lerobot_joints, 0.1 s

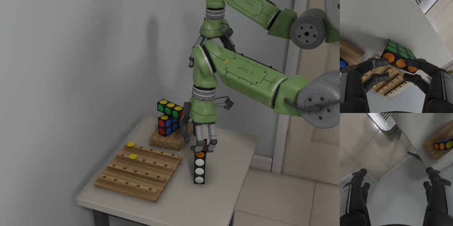R joints 9 -26 86 54 116 153 58, 460 -260 967, 0 0 -100, 65 76 0, 126, tips 18 -74 147, 18 74 147, -18 74 147, -18 -74 147. L joints -24 -44 92 49 31 -117 12, 411 92 869, 8 13 -99, -64 77 5, 29, tips 18 23 130, 18 -22 128, -18 -22 130, -18 22 130. Torso joints 740. Base. Camera 156 949 1518, 31 -80 -52, -94 -35 -2
{"right_j1.pos": 9.4, "right_j2.pos": -25.7, "right_j3.pos": 86.2, "right_j4.pos": 54.3, "right_j5.pos": 116.0, "right_j6.pos": 152.6, "right_j7.pos": 57.5, "right_grip.pos": 100, "right_thumb_x.pos": 18.4, "right_thumb_y.pos": -73.8, "right_thumb_z.pos": 146.7, "right_index_x.pos": 18.4, "right_index_y.pos": 73.7, "right_index_z.pos": 146.7, "right_middle_x.pos": -18.4, "right_middle_y.pos": 73.7, "right_middle_z.pos": 146.7, "right_ring_x.pos": -18.4, "right_ring_y.pos": -73.7, "right_ring_z.pos": 146.7, "left_j1.pos": -23.7, "left_j2.pos": -44.0, "left_j3.pos": 91.7, "left_j4.pos": 48.7, "left_j5.pos": 30.8, "left_j6.pos": -116.9, "left_j7.pos": 11.7, "left_grip.pos": 23, "left_thumb_x.pos": 18.3, "left_thumb_y.pos": 23.4, "left_thumb_z.pos": 130.2, "left_index_x.pos": 18.4, "left_index_y.pos": -22.0, "left_index_z.pos": 128.4, "left_middle_x.pos": -18.4, "left_middle_y.pos": -22.4, "left_middle_z.pos": 130.2, "left_ring_x.pos": -18.4, "left_ring_y.pos": 22.3, "left_ring_z.pos": 130.3, "t1.pos": 740.5, "forward.pos": 0.0, "left.pos": 0.0, "turn_left.pos": 0.0}

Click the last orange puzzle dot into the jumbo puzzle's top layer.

{"right_j1.pos": 9.2, "right_j2.pos": -25.3, "right_j3.pos": 86.0, "right_j4.pos": 53.9, "right_j5.pos": 116.0, "right_j6.pos": 152.6, "right_j7.pos": 57.6, "right_grip.pos": 100, "right_thumb_x.pos": 18.4, "right_thumb_y.pos": -73.8, "right_thumb_z.pos": 146.7, "right_index_x.pos": 18.4, "right_index_y.pos": 73.6, "right_index_z.pos": 146.7, "right_middle_x.pos": -18.4, "right_middle_y.pos": 73.6, "right_middle_z.pos": 146.7, "right_ring_x.pos": -18.4, "right_ring_y.pos": -73.6, "right_ring_z.pos": 146.7, "left_j1.pos": -23.6, "left_j2.pos": -43.1, "left_j3.pos": 90.0, "left_j4.pos": 48.2, "left_j5.pos": 29.8, "left_j6.pos": -115.5, "left_j7.pos": 10.8, "left_grip.pos": 24, "left_thumb_x.pos": 18.2, "left_thumb_y.pos": 22.8, "left_thumb_z.pos": 130.7, "left_index_x.pos": 18.4, "left_index_y.pos": -22.9, "left_index_z.pos": 130.8, "left_middle_x.pos": -18.4, "left_middle_y.pos": -22.1, "left_middle_z.pos": 129.7, "left_ring_x.pos": -18.4, "left_ring_y.pos": 22.2, "left_ring_z.pos": 129.9, "t1.pos": 740.0, "forward.pos": 0.0, "left.pos": 0.0, "turn_left.pos": 0.0}
